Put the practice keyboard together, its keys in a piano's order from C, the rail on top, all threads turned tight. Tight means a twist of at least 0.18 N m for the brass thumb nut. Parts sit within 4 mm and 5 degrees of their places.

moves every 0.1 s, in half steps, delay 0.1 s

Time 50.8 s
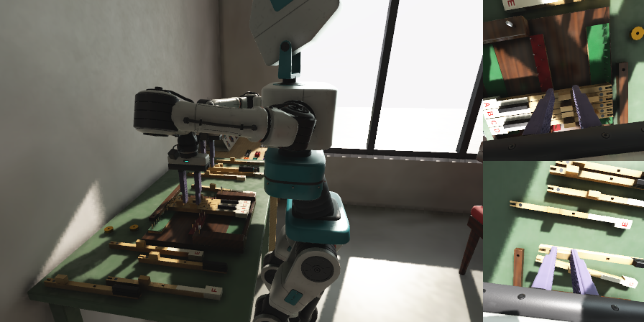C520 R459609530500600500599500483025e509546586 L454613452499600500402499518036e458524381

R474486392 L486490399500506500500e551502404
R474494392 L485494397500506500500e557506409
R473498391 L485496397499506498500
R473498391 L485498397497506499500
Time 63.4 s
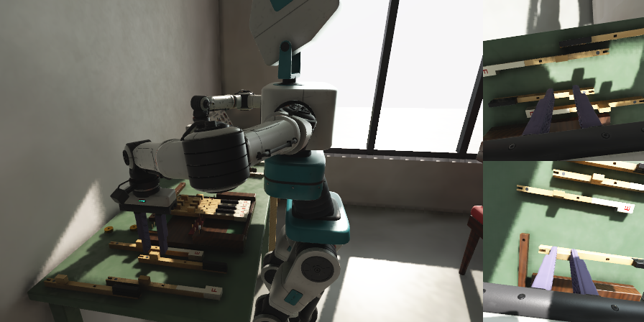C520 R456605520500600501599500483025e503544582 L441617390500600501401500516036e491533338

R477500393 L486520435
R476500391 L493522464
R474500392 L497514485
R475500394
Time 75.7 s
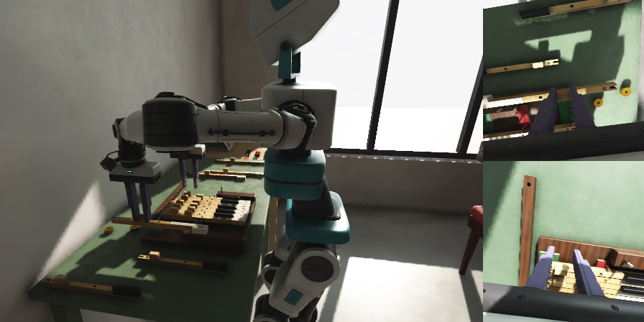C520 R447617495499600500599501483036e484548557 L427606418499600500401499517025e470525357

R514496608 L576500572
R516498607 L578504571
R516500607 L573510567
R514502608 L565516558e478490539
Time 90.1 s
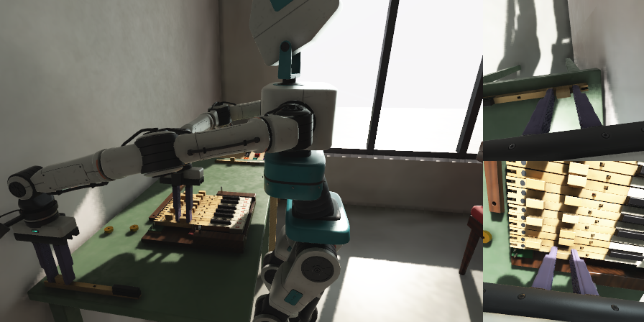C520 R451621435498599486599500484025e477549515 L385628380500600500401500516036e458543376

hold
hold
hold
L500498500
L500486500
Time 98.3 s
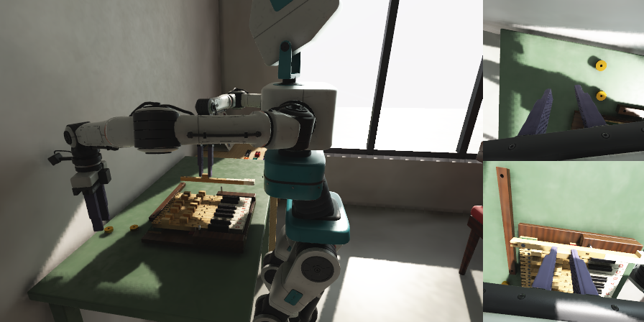C520 R462605487497598480598500482025e491540570 L396610414501600500488500599044e459531375

R480500393 L458500480498536501500
R481500395 L461500481498532501500
R480498393 L468500485500520500500
R478498395 L479500490
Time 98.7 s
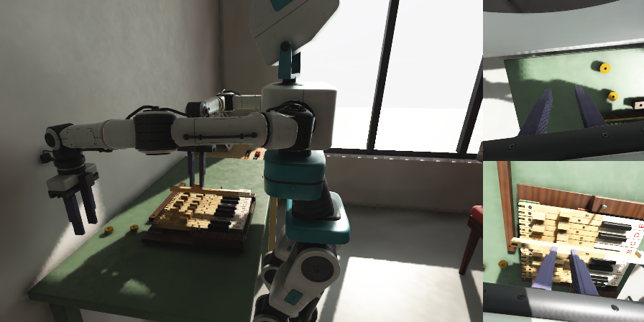C520 R457605464497598480598499482025e480541549 L387610410500600500514500599044e456534382

R478498395 L489500495
R479500396
R480506401
R480514412
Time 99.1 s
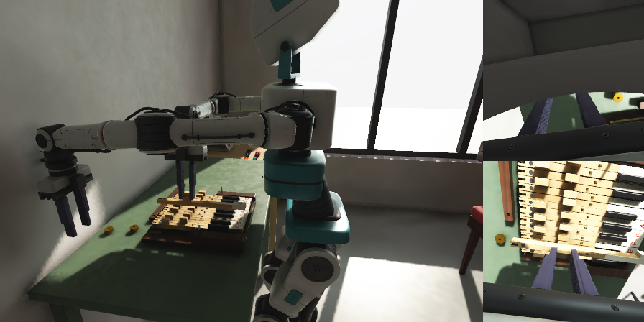C520 R453605440497598480598499482025e476540526 L384610408501600500517500598044e455535386

R487522444
R493526476
R497518495
R498506501498498501500
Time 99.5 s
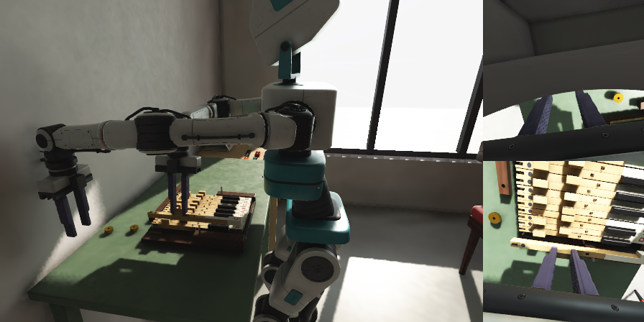C520 R450609427497598480598500482025e477542512 L384610408500600500517500598044e455535386

hold
hold
R501512502
R501524504
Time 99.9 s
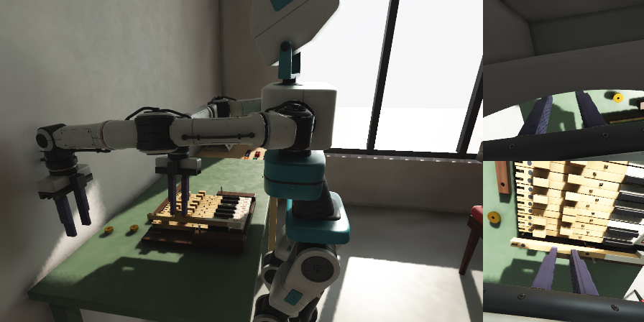C520 R450610427496598479599500483025e477543512 L384610408500600500517500598044e455535386

R501530504
R501530502
R500528500
R500526500
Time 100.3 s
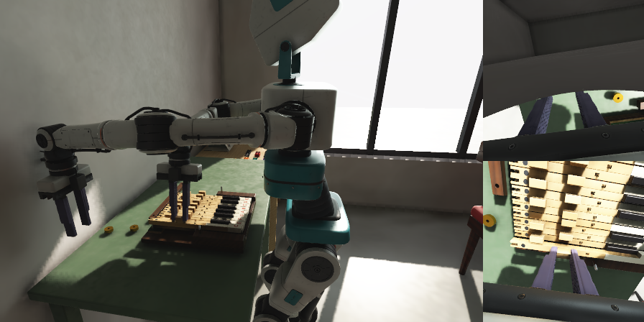C520 R450616428496598479599500483025e477546513 L384610408500600500517500598044e455535386

R500518500
R500512500501500502511
hold
hold
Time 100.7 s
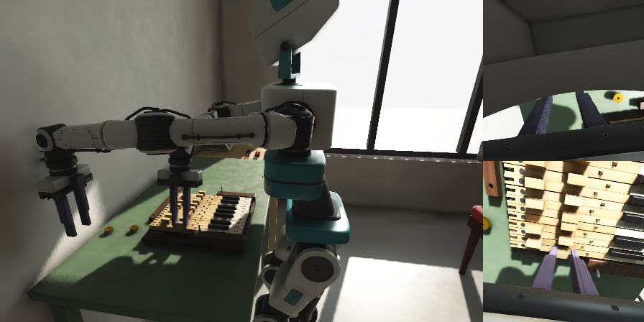C520 R450620428496598479599501483025e477548512 L384610408500600500517500598044e455535386

hold
hold
hold
L501500502
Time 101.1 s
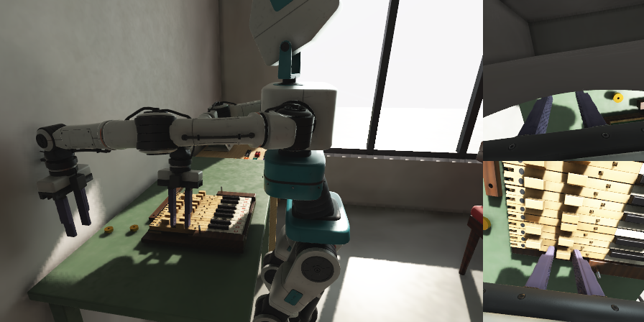C520 R450620428496598480599501483036e477548512 L384610408500600500517500598044e455535386

L502500513
R500498500500500500504 L501500531
R500486500 L504500560
R497474507 L507502582
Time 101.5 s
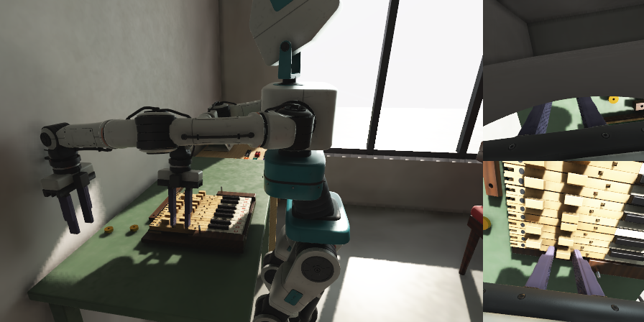C520 R450620428496598480599501483036e477548512 L384610413500600500517500598044e454535387

R488470537503500498500 L508508595
R476474569506500498500 L509518597
R469484590506500498500 L506542578
R468496600508498497500 L506564552
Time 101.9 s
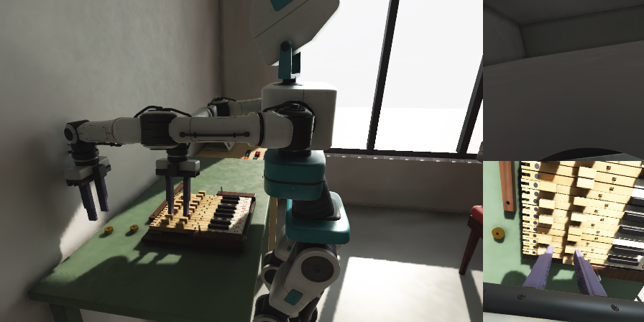C520 R447614438496598482599501483040e476545518 L386613433500600500517500598044e453536398

R467500601509500499500 L501560523
R467500601509500499500 L500540507
R468500603508500497500 L498518501
R468500603509500496500
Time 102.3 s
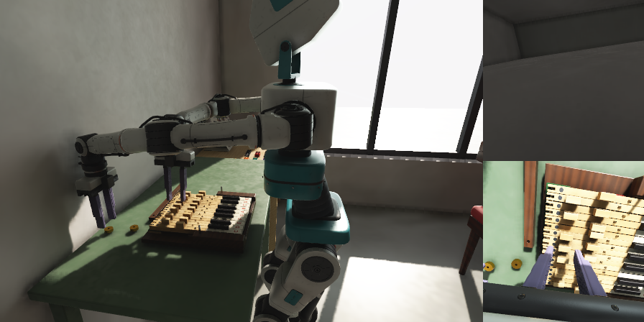C520 R439614460497599488599501484040e476543533 L387624438501600500517500599044e452543405

R466500604511500498500 L500500500
R467500601509500499500
R467500601509500499500
R467502601509500499500
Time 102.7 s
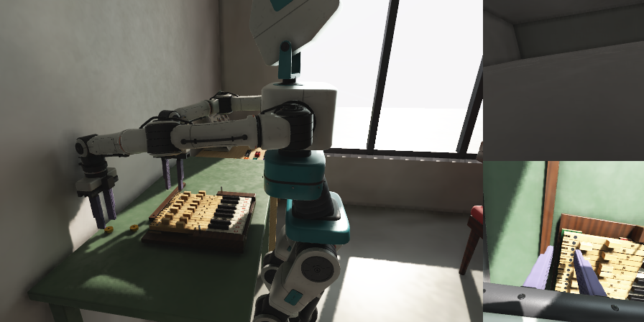C520 R432614483499600494599500484040e479542545 L387624438500600500517500598044e452543405

R468512593509500499500
R474524580506500498500
R484532549504500499500
R492530520
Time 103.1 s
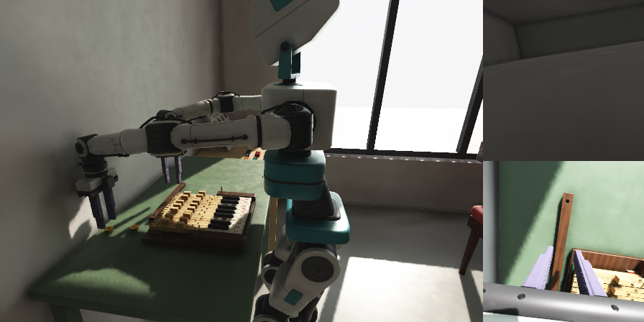C520 R426617502500600499599500483040e481542552 L387624438500600500517500598044e452543405

R498518504
hold
hold
hold
R499512498
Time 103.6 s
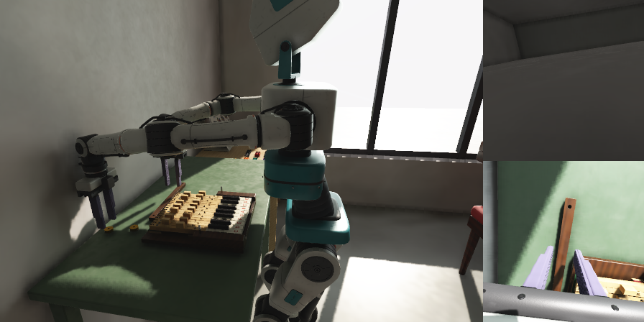C520 R426621503500600500599500484040e482544553 L387624438500600500517500598044e452543405

R499528498
R500544500
R500548500
R500538500
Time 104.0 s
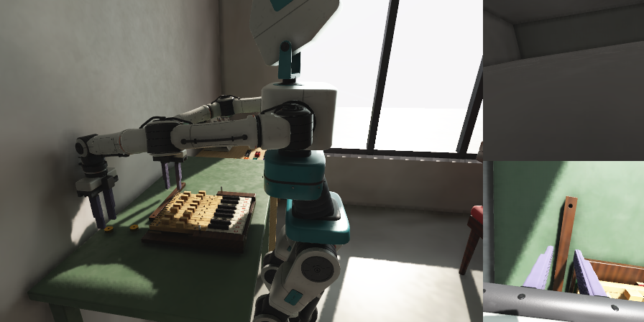C520 R426626503500600500599500484040e482547552 L387624438500600500517500598044e452543405

R500522500
R500510500
hold
hold
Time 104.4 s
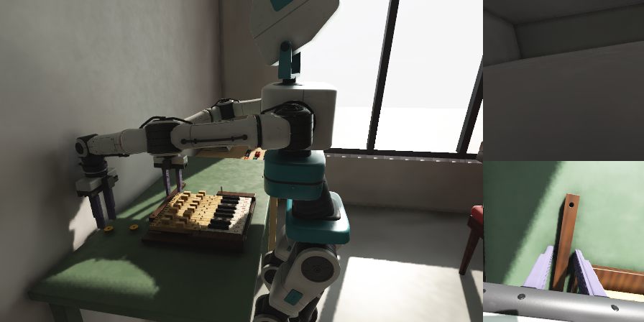C520 R426632503500600500599500484040e482550551 L387624438500600500517500598044e452543405

R500498500500500500471
hold
hold
R500500500
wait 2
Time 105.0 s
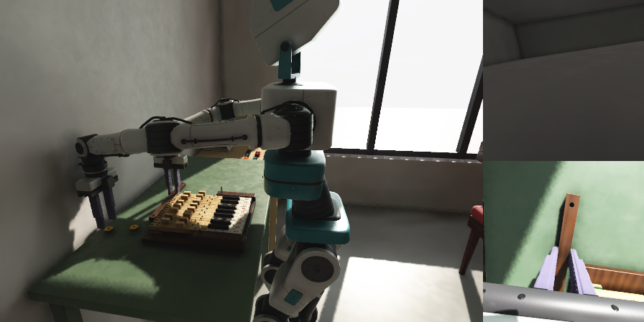C520 R426632503500600500599500484021e482549551 L387624438500600500517500598044e452543405

R500492500
R500478500
R503454498
R509426492
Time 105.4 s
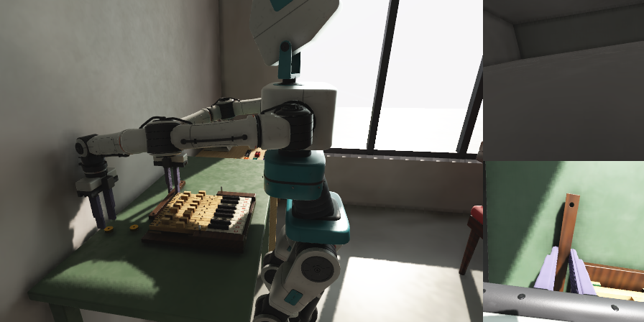C520 R426628503500600500599500484021e482548551 L386624438500600500517500598044e452543405

R526416478
R550426460
R572448445
R580466437
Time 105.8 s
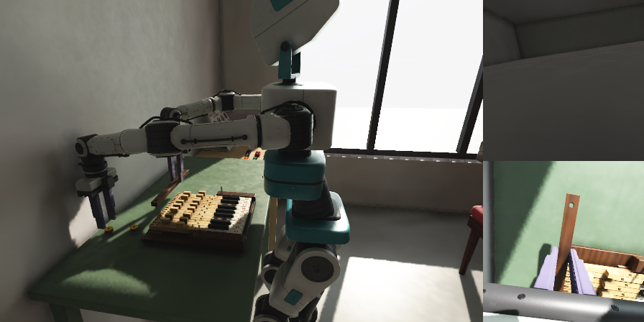C520 R434612496499600500599501484021e482540554 L387624438500600500517500598044e452543405

R584480432
R586490431
R587496432
R586500431
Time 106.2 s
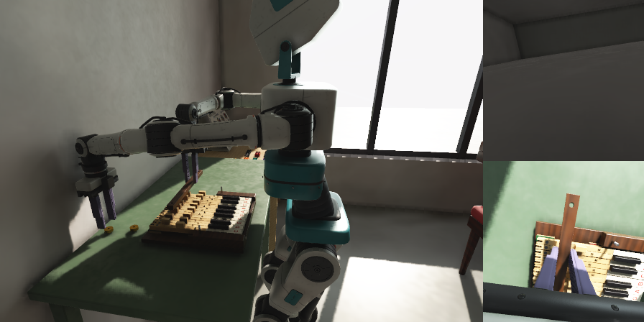C520 R452608482499600500599501484021e481538552 L387624438500600500517500598044e452543405

R584502432
R582504436e487498456
R567508448e489498459
R543510467
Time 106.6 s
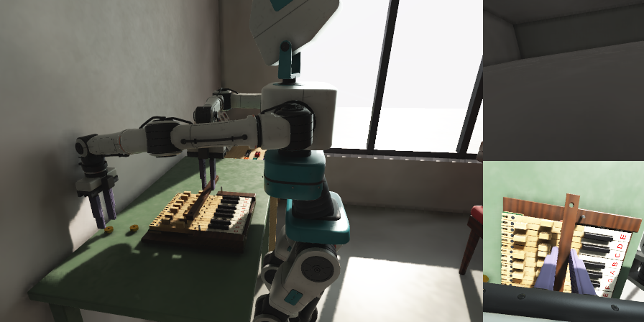C520 R470609467499600500599501484021e478537543 L387624438500600500517500598044e452543405

R519508482
R507504493
R502502499
hold
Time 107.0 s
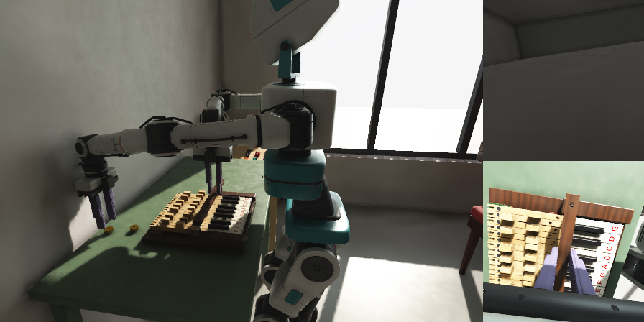C520 R474610464500600500599500484021e477538539 L387624438500600500517500598044e452543405

hold
R502502499 L500510500
R503504498500502500500 L500520500
R502506499 L499530503
R500506500 L498532501499500503500
